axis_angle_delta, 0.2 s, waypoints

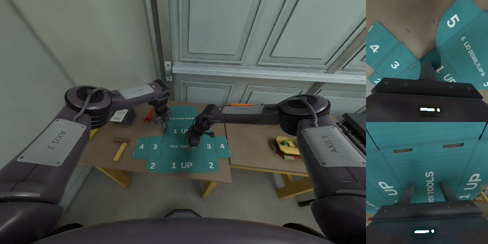R 517 -28 17, 0 35 -94, -100 -1 0, 70. L 616 119 66, 0 0 -100, 71 -70 0, 0. Base. Head 0 49. Camera 131 0 663, 66 0 -75, 0 -100 0

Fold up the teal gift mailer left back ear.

right position: 0.0 -0.1 -1.0; rotation: -0.92 -0.13 0.37 0.3
left position: 0.2 -2.5 -2.3; rotation: -0.94 0.29 -0.15 0.1; gripper: 0.0
base: 0.0 0.0 0.0
head: 0.1 -0.2
